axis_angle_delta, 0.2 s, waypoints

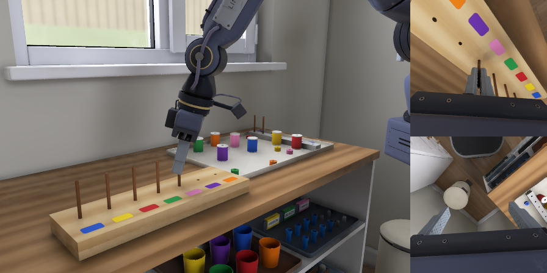R 377 -12 292, 0 0 -100, 0 100 0, 110. L 119 669 74, 4 26 -97, -99 15 0, 4. Base. Camera -527 665 289, 97 -8 -23, -8 -100 0

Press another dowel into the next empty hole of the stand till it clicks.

right position: 0.0 0.0 0.0; rotation: -0.91 0.42 -0.07 0.1
left position: 0.0 -0.1 -1.8; rotation: -0.99 -0.10 0.14 0.3; gripper: 0.0
base: 0.0 0.0 0.0
